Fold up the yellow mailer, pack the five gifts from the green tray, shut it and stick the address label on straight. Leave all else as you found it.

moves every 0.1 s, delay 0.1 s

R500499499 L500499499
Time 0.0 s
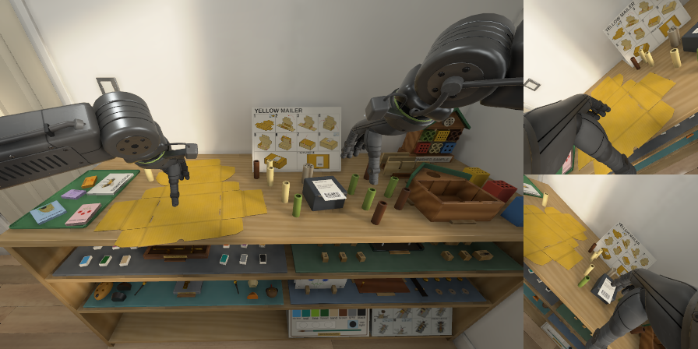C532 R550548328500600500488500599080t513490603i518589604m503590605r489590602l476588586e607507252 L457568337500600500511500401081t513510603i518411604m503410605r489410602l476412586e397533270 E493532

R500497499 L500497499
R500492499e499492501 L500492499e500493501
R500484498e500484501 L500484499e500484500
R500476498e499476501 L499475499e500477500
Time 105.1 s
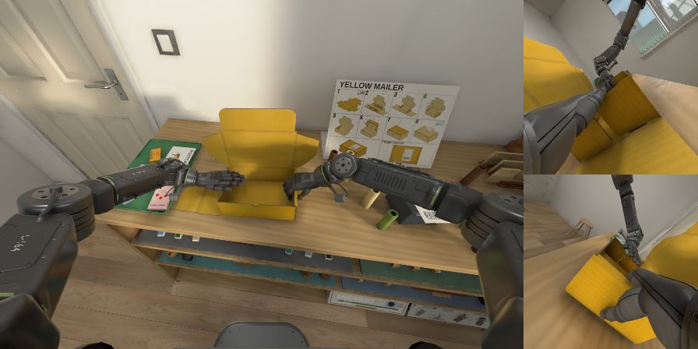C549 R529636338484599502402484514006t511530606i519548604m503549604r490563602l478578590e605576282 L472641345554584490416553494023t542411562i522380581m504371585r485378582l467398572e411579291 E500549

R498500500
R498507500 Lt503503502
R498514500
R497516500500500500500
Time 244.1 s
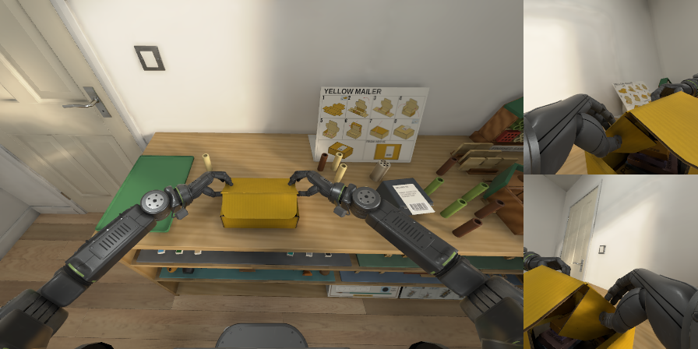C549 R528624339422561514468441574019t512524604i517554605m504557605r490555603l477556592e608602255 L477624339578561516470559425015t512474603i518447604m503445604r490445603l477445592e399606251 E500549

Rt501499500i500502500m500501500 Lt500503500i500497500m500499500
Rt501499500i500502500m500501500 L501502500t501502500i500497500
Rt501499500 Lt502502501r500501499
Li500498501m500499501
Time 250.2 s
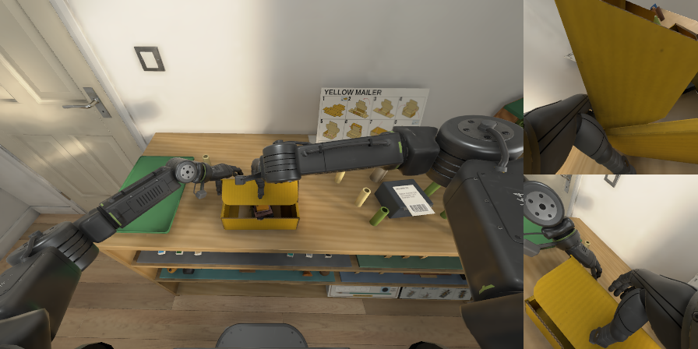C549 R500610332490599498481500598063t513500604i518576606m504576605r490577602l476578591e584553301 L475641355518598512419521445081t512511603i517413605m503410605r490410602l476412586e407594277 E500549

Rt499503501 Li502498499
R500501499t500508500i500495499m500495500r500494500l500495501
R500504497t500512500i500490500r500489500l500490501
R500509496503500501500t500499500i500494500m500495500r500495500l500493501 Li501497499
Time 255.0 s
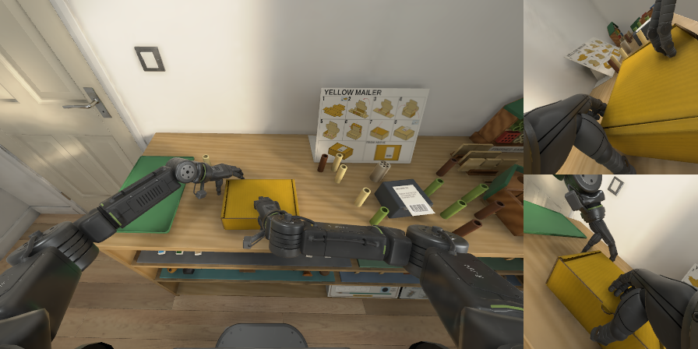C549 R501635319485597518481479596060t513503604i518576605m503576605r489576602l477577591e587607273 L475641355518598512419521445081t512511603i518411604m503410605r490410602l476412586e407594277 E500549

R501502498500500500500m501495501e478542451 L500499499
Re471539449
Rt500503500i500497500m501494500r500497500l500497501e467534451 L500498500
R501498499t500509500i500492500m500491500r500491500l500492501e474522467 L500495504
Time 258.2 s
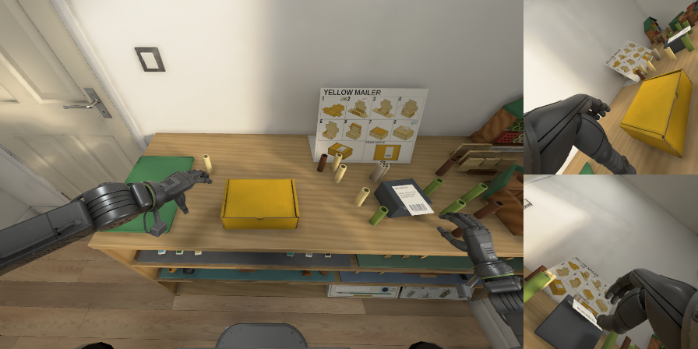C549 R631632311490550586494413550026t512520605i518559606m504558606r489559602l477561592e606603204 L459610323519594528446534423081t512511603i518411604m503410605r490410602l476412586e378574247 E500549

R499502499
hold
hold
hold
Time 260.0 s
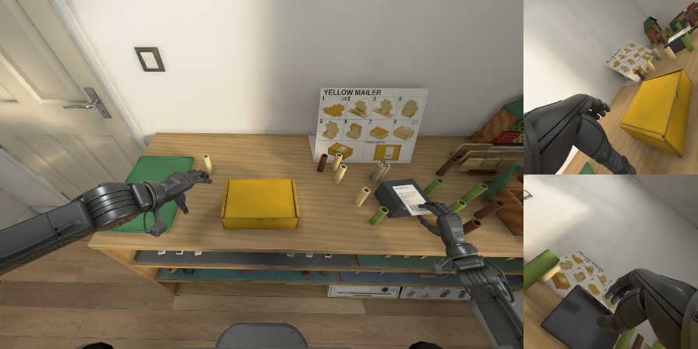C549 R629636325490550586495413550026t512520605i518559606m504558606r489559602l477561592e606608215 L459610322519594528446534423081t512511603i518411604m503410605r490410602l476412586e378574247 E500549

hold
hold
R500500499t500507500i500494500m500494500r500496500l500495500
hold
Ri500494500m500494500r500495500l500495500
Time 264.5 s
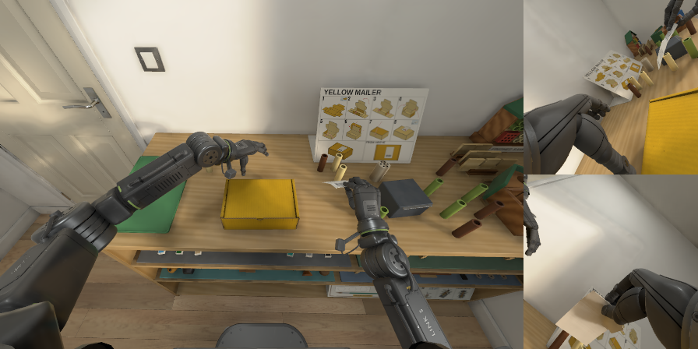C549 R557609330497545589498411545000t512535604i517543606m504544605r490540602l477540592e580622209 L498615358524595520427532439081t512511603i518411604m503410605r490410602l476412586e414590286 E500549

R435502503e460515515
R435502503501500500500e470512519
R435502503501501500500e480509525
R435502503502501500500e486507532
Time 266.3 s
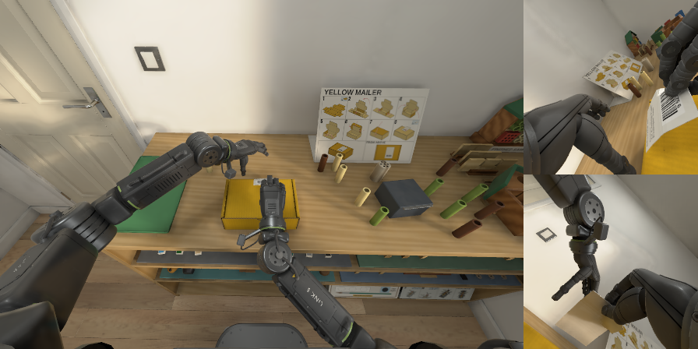C549 R506610333500542591499409542000t512535604i517543606m504544605r490540602l477540592e561629233 L498615358524595520427532439081t512511603i518411604m503410605r490410602l476412586e414590286 E500549

Rt502509497i500492497m499498499
hold
hold
R499504499500502501500e499500504
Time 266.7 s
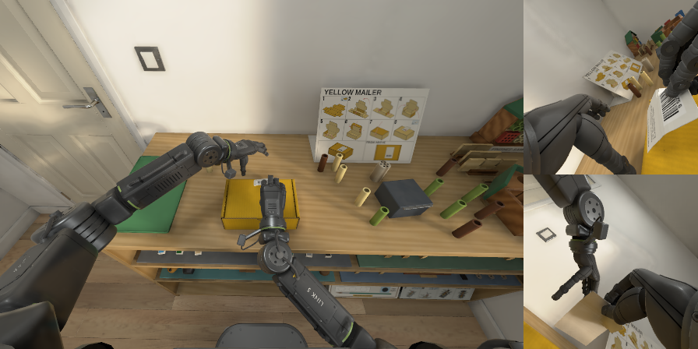C549 R506610333500542591499409542000t513534604i519542606m503545605r490540602l477540592e561629232 L498615358524595520427532439081t512511603i518411604m503410605r490410602l476412586e414590286 E500549

R497511499500505502500e499499509
R496516499500505502500e499499510
R498518499
R500517498
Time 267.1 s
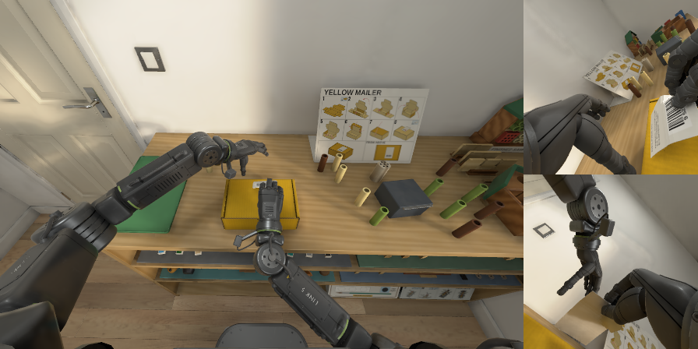C549 R505615333503542591503409542000t513534604i519542606m503545605r490540602l477540592e561629235 L498616358524595520427532439081t512511603i518411604m503410605r490410602l476412586e414590286 E500549

R501516497
R501515495498500500500
R500515492497500500500
R500515490496500500500
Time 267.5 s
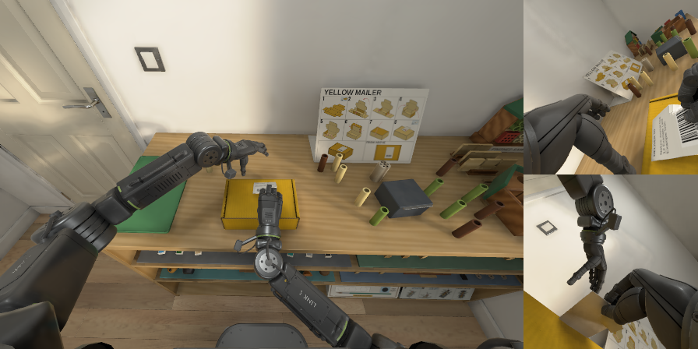C549 R505620332504543590503410543000t513534604i519542605m503545605r490540602l477540592e562628234 L498615358524595520427532439081t512511603i518411604m503410605r490410602l476412586e414590286 E500549

R500515489496500500500
R501515491497500500500
R501515492497500500500
R501513494497500500500
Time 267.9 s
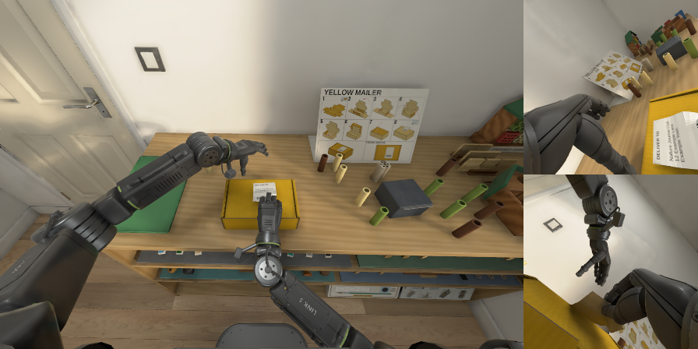C549 R505627329504547588503412547000t513534604i519542605m503545605r490540602l477540592e562629231 L498615358524595520427532439081t512511603i518411604m503410605r490410602l476412586e414590286 E500549

R500509496
R500505497
hold
R501501499
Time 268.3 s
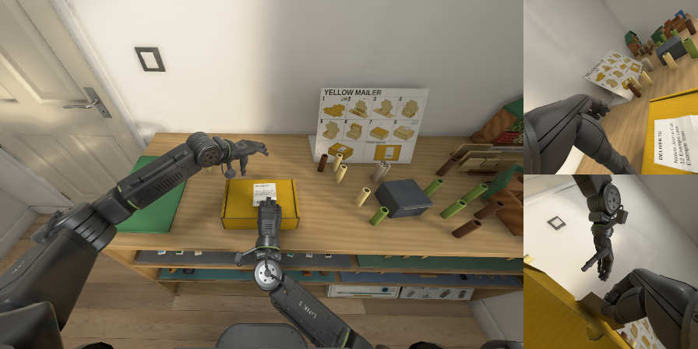C549 R505629328504549587503413549000t513534604i519542606m503545605r490541602l477540592e562629230 L498615358524595520427532439081t512511603i518411604m503410605r490410602l476412586e414590286 E500549

hold
Ri498493497r500498499
hold
R500500499500501500500 L511504498
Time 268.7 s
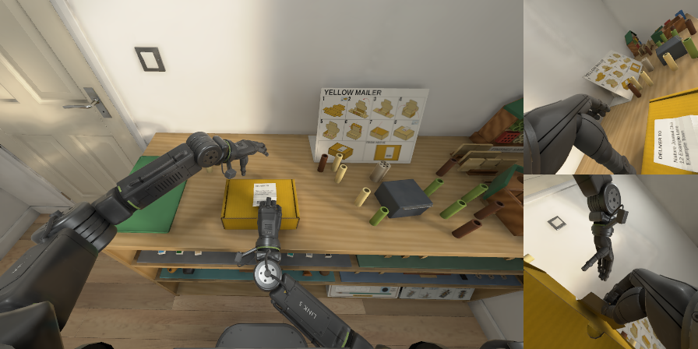C549 R505630328504549587503413549000t513534604i518543605m503545605r490541602l477540592e563629230 L498615358524595520427532439081t512511603i518411604m503410605r490410602l476412586e414590286 E500549

L526510497
R499500499500502500500 L540515496
Rt500508497i499492497m501498500 L547517495499500501500
R499499499 L538517496
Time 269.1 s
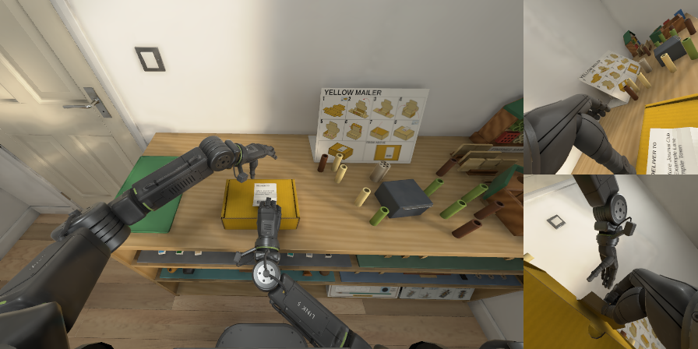C549 R505630328505549587504413549000t513534604i518543605m503545605r490541602l477540592e562629230 L507619357524595520427531439081t512511603i518411604m503410605r490410602l476412586e420593288 E500549

R499499499500501500500 L522517497
L508513498
hold
hold
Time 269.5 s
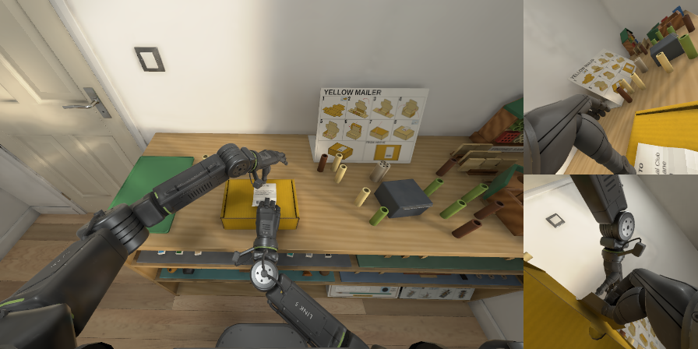C549 R505630328506549587504413549000t512534604i518542605m504544606r490541602l477540592e560629230 L514625356523595519427530439081t512511603i518411604m503410605r490410602l476412586e428596289 E500549

L500500499
Ri499493497r500497498
hold
hold
hold
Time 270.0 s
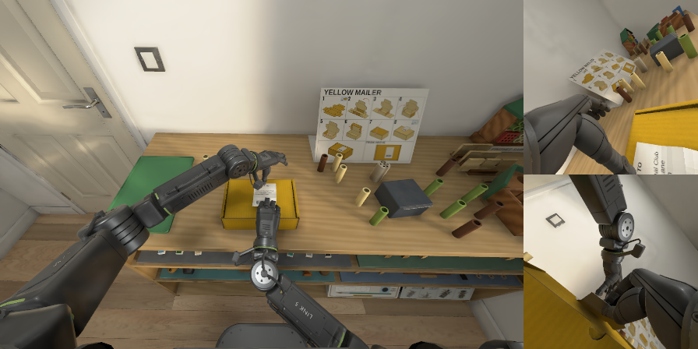C549 R504630328506549587504413549000t512534604i517542605m504544606r489540601l477540592e560629230 L514625357523595519427530439081t512511603i518411604m503410605r490410602l476412586e428596289 E500549

R500499499
hold
R499499499
hold
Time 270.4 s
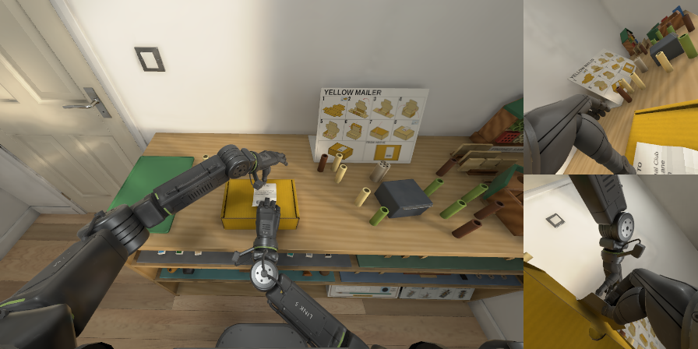C549 R504630328506549587504413549000t512534604i517542605m504544606r489540601l477540592e560629230 L514625357523595519427530439081t512511603i518411604m503410605r490410602l476412586e428596289 E500549

hold
hold
L501503499501500500500
L501507500
L501509499
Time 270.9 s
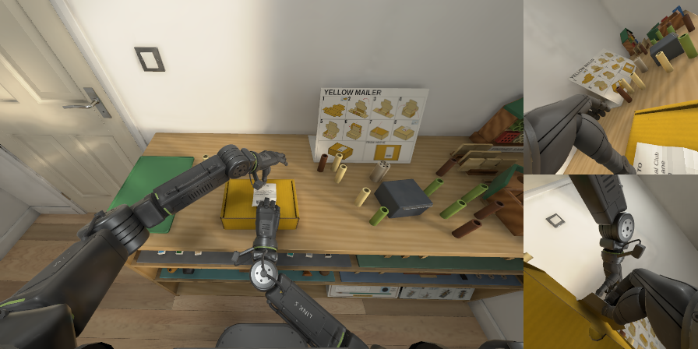C549 R504630328506549587504413549000t512534604i517542605m504544606r489540601l477540592e560629230 L515626357524595520427531439081t512511603i518411604m503410605r490410602l476412586e428597288 E500549

L500509499
L500508499
L500507499
L500505499
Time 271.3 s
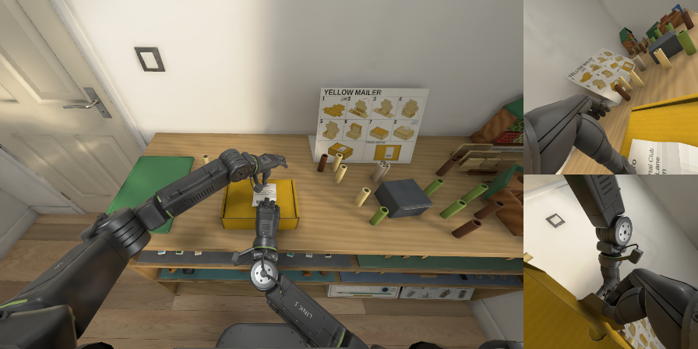C549 R504630328506549587504413549000t512534604i517542605m504544606r489540601l477540592e560629230 L515629357524595520427531439081t512511603i518411604m503410605r490410602l476412586e429598288 E500549

L500504499
hold
Lt501499500
hold
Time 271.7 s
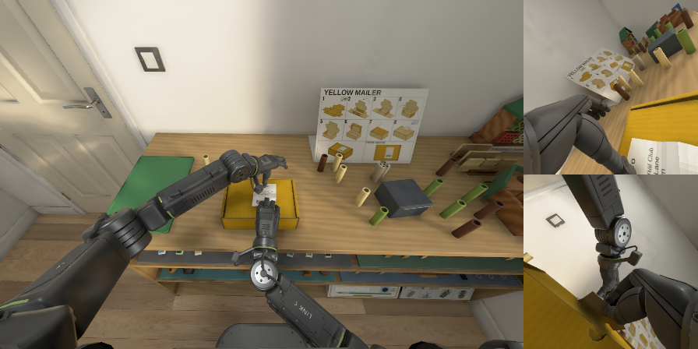C549 R504630328506549587504413549000t512534604i517543605m504544606r489540601l477540592e560629231 L515630357523595520427531439081t512511603i518411604m503410605r490410602l476412586e429598288 E500549

hold
R501499499
R502499499500498500500
R503500499
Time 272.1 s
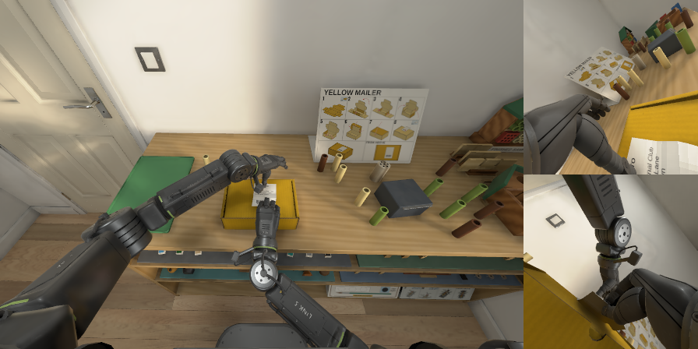C549 R504630328506549587504413549000t512534604i517543605m504544606r489539601l477540592e561629231 L515630357523595519427530439081t513511603i518411604m503410605r490410602l476412586e429598288 E500549

R503500499500497500500
R504500499
R504500499500498500500 Lt500499500
Lt500498500
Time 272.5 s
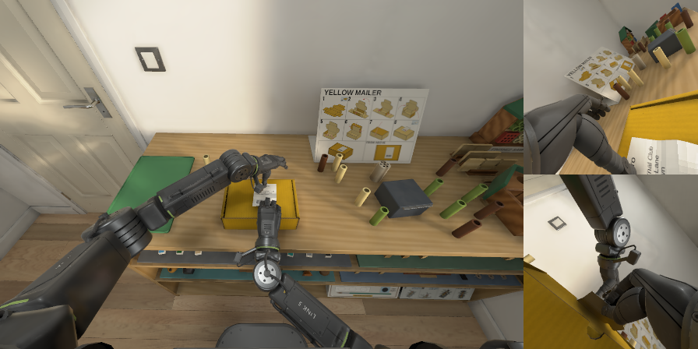C549 R505630328503549587503413549000t512534604i517543605m504544606r489539600l477540592e563629231 L515630357523595519427530439081t513511603i518411604m503410605r490410602l476412586e429598288 E500549

R501500500500499500500
Lt501497500
Lt501496501
Lt501495501
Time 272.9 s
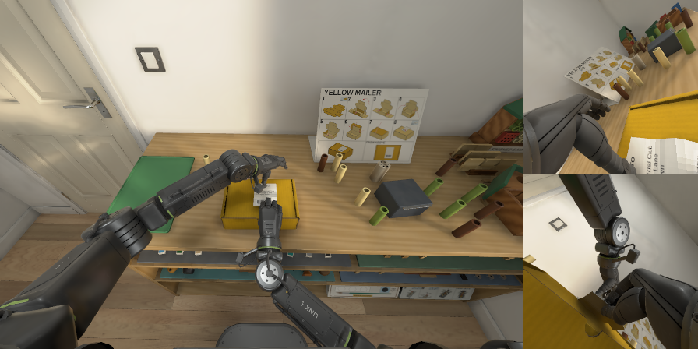C549 R505630328502549587502413549000t512534604i517543605m504544606r489539600l477540592e564629231 L515630357523595519427530439081t513510602i518411604m503410605r490410602l476412586e429598289 E500549

hold
Lt500496501
hold
R501500500
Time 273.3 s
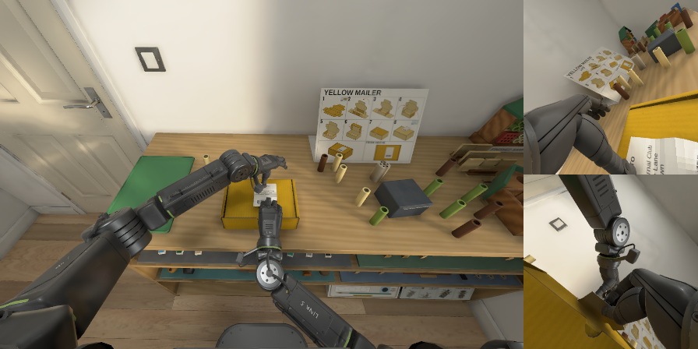C549 R505630328502549587502413549000t512534604i517543605m504544606r489539600l477540592e564629231 L515630357523595519427530439081t513510603i518411604m503410605r490410602l476412586e429598289 E500549

hold
hold
L503503494501507499500t500496501
L504502488501514499500
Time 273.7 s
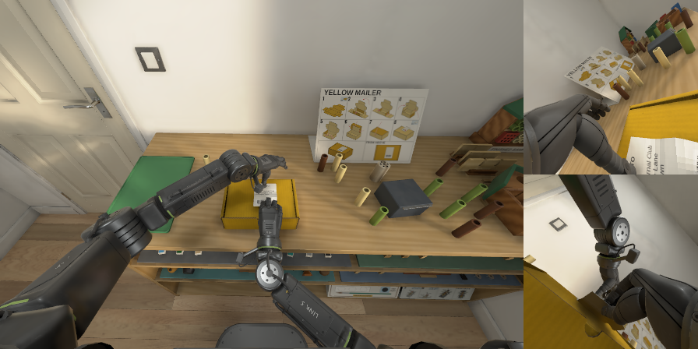C549 R505630328502549587502413549000t512534604i517543605m504544606r489539600l477540592e564629231 L515630357523595519427530439081t513510603i518411604m503410605r490410602l476412586e429597289 E500549

L505502483501519499500
Ri500493497m500498498 L504502481501520498500t503499500
L504502480500519498500t505500500
L504502481500517499500t506501500
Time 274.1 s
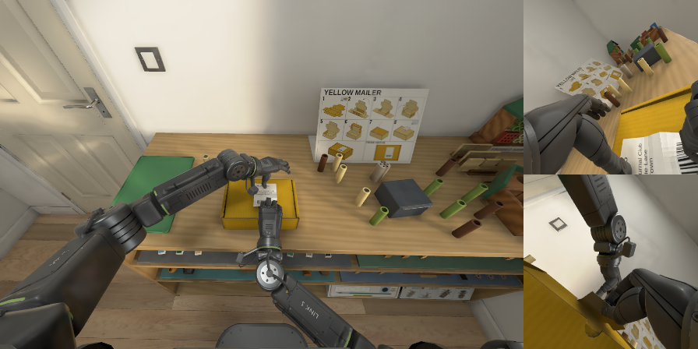C549 R505630328502549587502413549000t512534604i517542605m504544605r489539600l477540592e564629230 L516630352526595515416530454081t509505603i518411604m503410605r490410602l476412586e427595290 E500549

L503502486500511499500t506502500
L502502492500506499500t506502500
Lt506502500
hold
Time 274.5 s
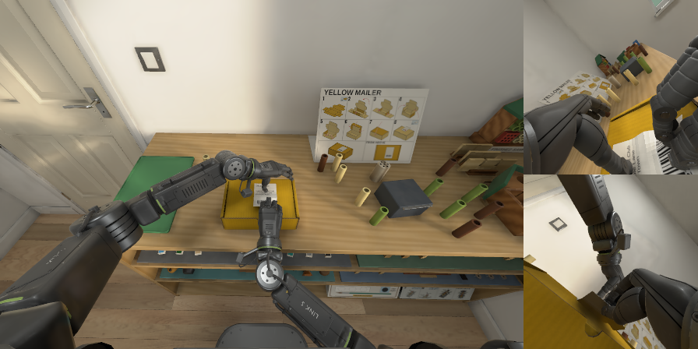C549 R505630328502549587502413549000t512534604i517543605m504544605r489539600l477540592e564629230 L517630347529595511411531468081t511505603i518411604m503410605r490410602l476412586e426594290 E500549

Lt507502500
R501499500t500507498i500495498m500499500
R501498500t500502499i500498499r500499500
R501497500t500499500i500501500m500501500r500501500l500501500 Lt508503500
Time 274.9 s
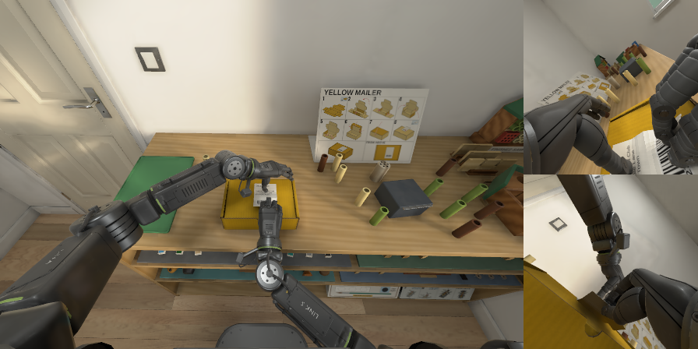C549 R505630328502549587502413549000t512534604i518543605m504544605r489539600l477540592e564629230 L517630347529595511410531469081t511504603i518411604m503410605r490410602l476412586e426594290 E500549

R501496500t500499500i500501500r500502500l500502500
R500496499t500498500i500502500m500503500r500503500l500503500 Lt509503500
R500497499t500497500i500503500m500503500r500503500l500503500
Rt500493500i500508500m500506500r499508500l500506500
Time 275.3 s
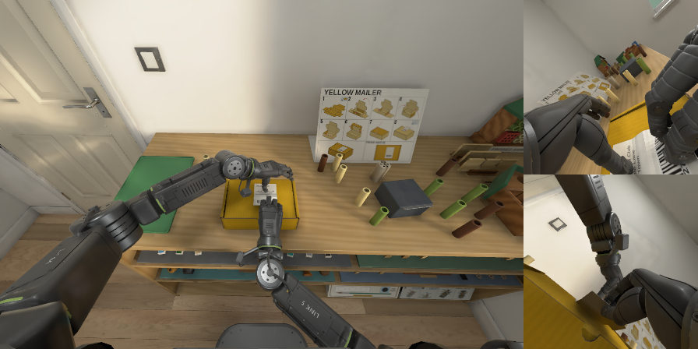C549 R505629328502549587502413549000t513532604i518544605m504545605r489541600l477542592e563629230 L517630347529595511410531469081t512505604i518411604m503410605r490410602l476412586e426594290 E500549

Rt500492500m500506500r500509501l499513500
Rt500493500i500506500r500509501l500511500
Rt500495500l500507500
Rr500503501 Lt504502499
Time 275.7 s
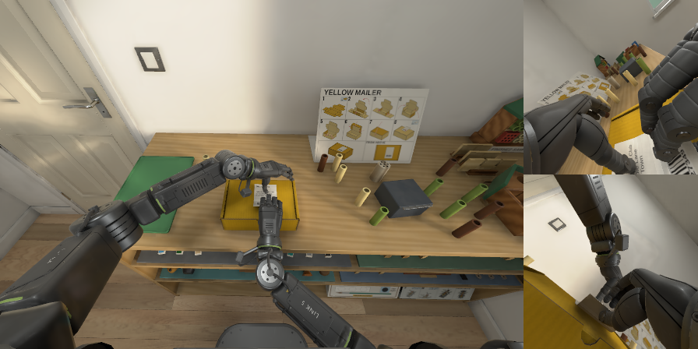C549 R505628328502549587502413549016t512524604i518552605m504552605r489551601l477554592e563629230 L517630347529595511410531468081t515505604i518411604m503410605r490410602l476412586e426594290 E500549

hold
Rt500501500
hold
R500499498t500502500 Lt502501500
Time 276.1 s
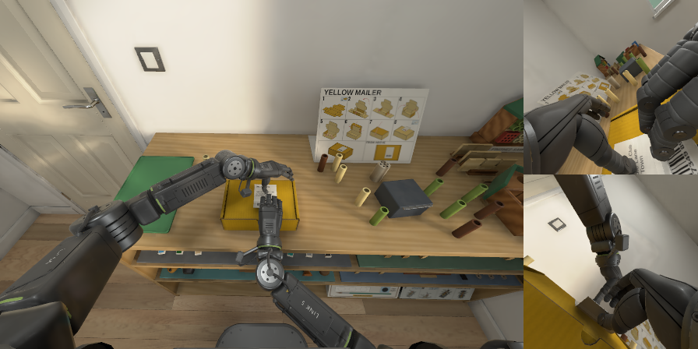C549 R505628328502549587502413549018t512521604i518553605m504552605r489553602l477554592e563629230 L517630347529595511410531468081t516506603i518411604m503410605r490410602l476412586e426594290 E500549

Rt500503500
Lt501501500
Rt500503500
Rt500503499 Lt501501500
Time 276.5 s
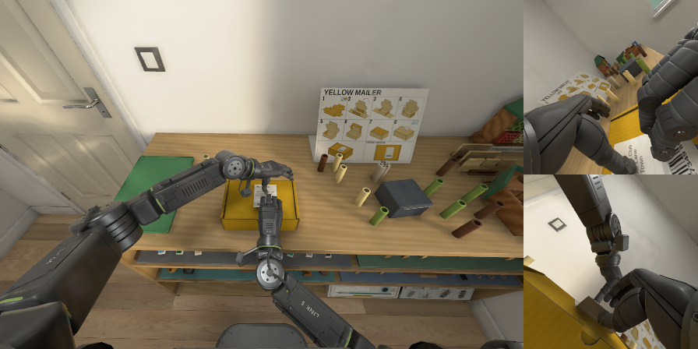C549 R505628328502549587502413549017t512523605i518553605m504552605r489553602l477554592e563629230 L517630347529595511410531468081t516506603i518411604m503410605r490410602l476412586e425594290 E500549

Lt500501500
Rt500503499
R501499498
R501499496 Lt499501500
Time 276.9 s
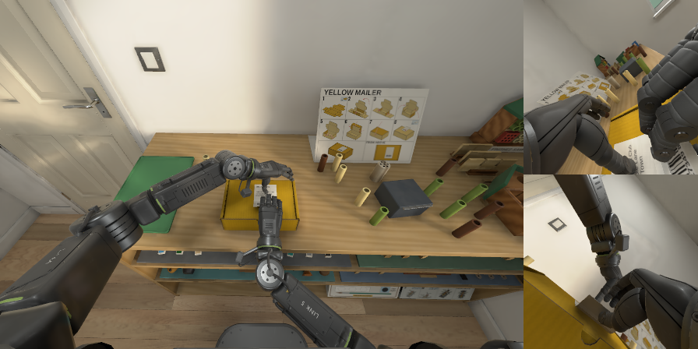C549 R505628328502549587502413549015t512524604i518553605m504552605r489553602l477554592e563629230 L517630347529595511410531468081t515506603i518411604m503410605r490410602l476412586e425594290 E500549

R500499495
R500499494t500503500
R500498494 Lt498501499
R500498494
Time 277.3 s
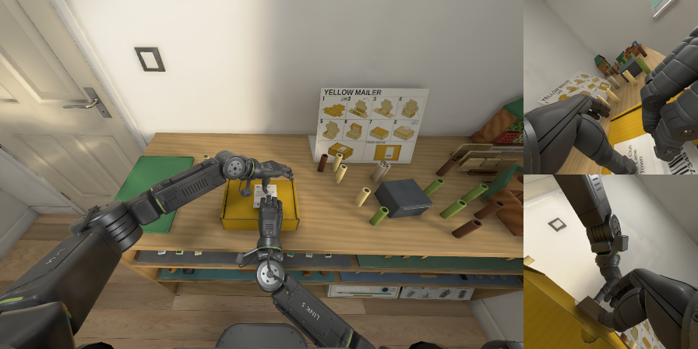C549 R505628327502549587502413549016t513524605i518553605m504552605r489553602l477554592e564628229 L517630347529595511410531468081t515506603i518411604m503410605r490410602l476412586e425594290 E500549

R500498495
R500499496 Lt497500500
Rt500503499
hold
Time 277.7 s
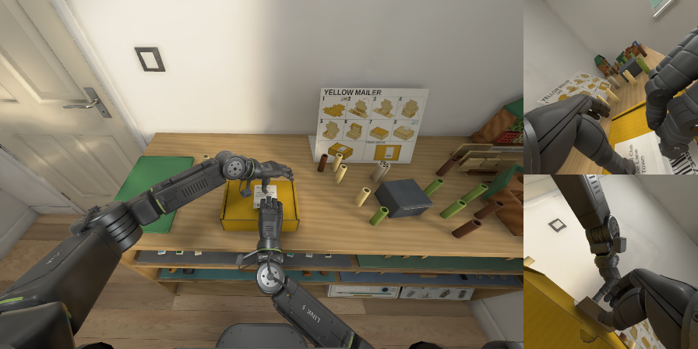C549 R505628326502549587502413549015t513525605i518553605m504552605r489553602l477554592e564628229 L517630347529595511410531468081t515506602i518411604m503410605r490410602l476412586e425594290 E500549

Lt497500500
Lt496500500
hold
R500499497t500502499
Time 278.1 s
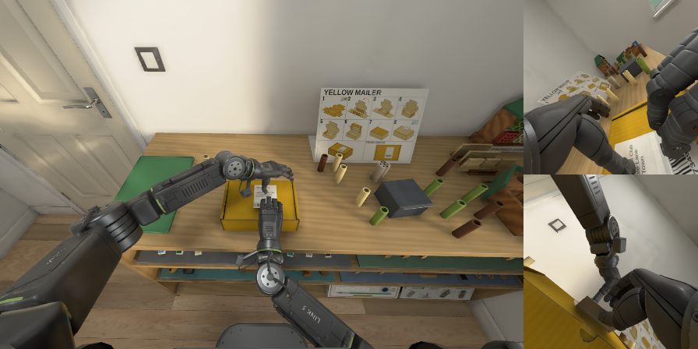C549 R505628326502549587502413549014t513526605i518553605m504552605r489553602l477554592e564628229 L517630347529595511410531468081t514506603i518411604m503410605r490410602l476412586e425594290 E500549

R500499496 Lt496500500
R500499495
R500499494
R500499494 Lt495500500
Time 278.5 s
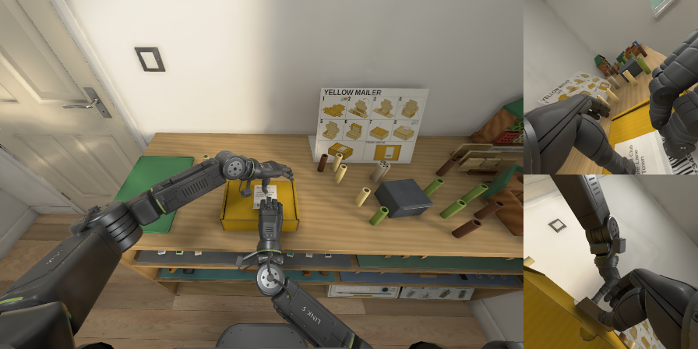C549 R505628325502549587502413549015t513525605i518553605m504552605r489553602l477554592e564628228 L517630347529595510411531468081t514506603i518411604m503410605r490410602l476412586e425594290 E500549

R500499494
R500499495t499503499
hold
hold
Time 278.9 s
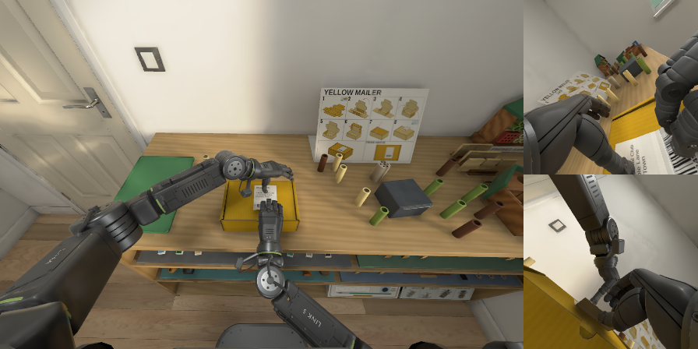C549 R505628324502549587502413549015t513525604i518553605m504552605r489553602l477554592e564628227 L517630347529595511410531468081t513506603i518411604m503410605r490410602l476412586e425594290 E500549

Rt500501500
hold
hold
hold
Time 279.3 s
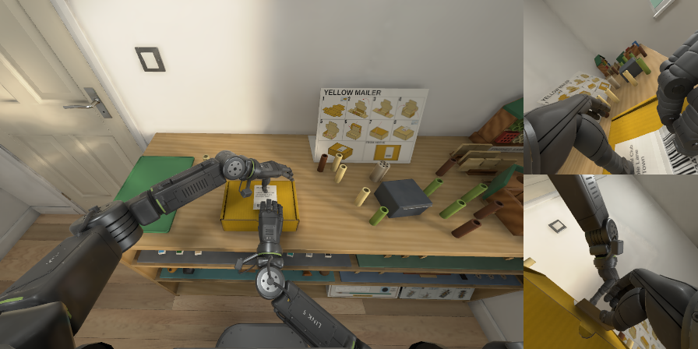C549 R505628324502549587502413549013t512527604i518553605m504552605r489553602l477554592e564628228 L517630347529595511410531468081t512506603i518411604m503410605r490410602l476412586e425594290 E500549

R500500500t500499500
hold
Lt498500499
R500500500
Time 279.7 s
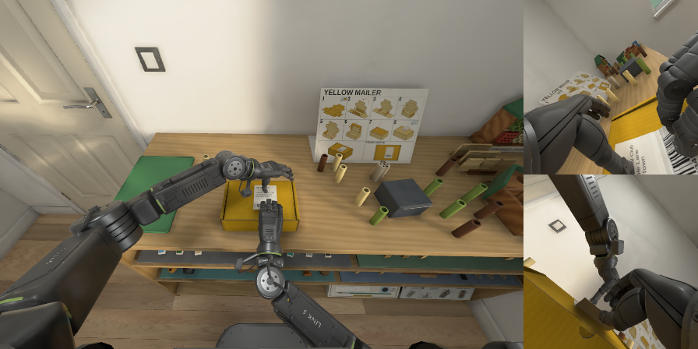C549 R505628324502549587502413549014t512526604i518553605m504552605r489553602l477554592e564628228 L517630347529595511410531468081t512506603i518411604m503410605r490410602l476412586e425594290 E500549

Lt498500500
hold
hold
Lt498500500
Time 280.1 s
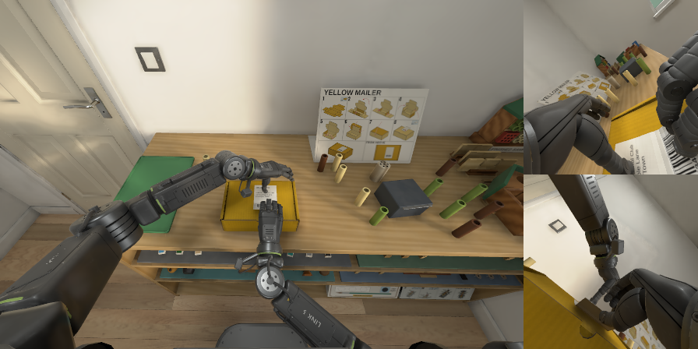C549 R505628324502549587502413549014t512526604i518553605m504552605r489553602l477554592e564628228 L517630347529595511410531468081t513506603i518411604m503410605r490410602l476412586e426594290 E500549

hold
R500500499
R500500497 Lt499500500
R500500495
R501500494
R501499493
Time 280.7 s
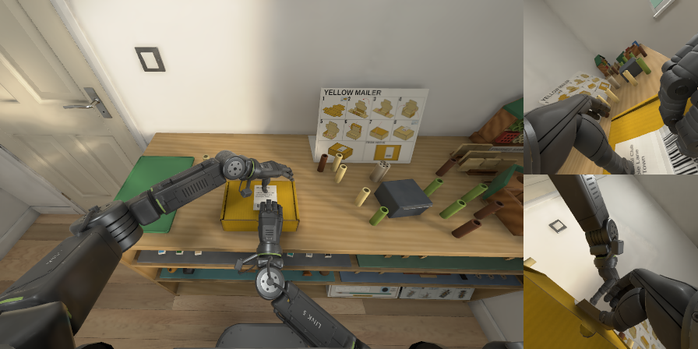C549 R505628323502549587502413549014t512526604i518553605m504552605r489553602l477554592e564628227 L517630347529595511410531468081t513506603i518411604m503410605r490410602l476412586e426594290 E500549

R501499492
R500499489
R500499487
R500499484
